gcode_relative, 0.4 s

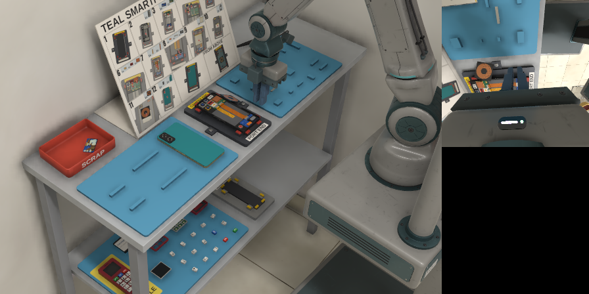R 442 56 55, 0 1 -100, -100 -7 0, 8. Base. Camera -347 1124 1134, 47 -55 -69, -74 -67 4

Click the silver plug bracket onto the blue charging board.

G91 G1 X24.0 Y-65.4 Z-15.2 A0.1 B-0.1 C-0.5 S13.0
